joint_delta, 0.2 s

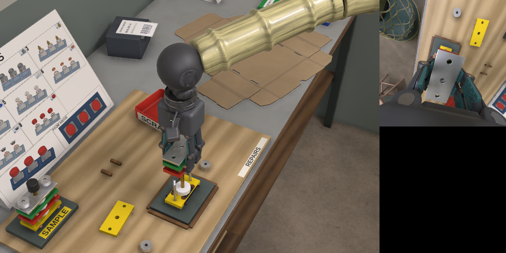R joints 126 22 70 103 -58 -78 -37, 655 57 956, 0 0 -100, 94 33 0, 41. Torso joints 435. Camera 46 577 1774, 55 -49 -68, -67 -74 -1

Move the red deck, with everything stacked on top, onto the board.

R506493508472512479484489
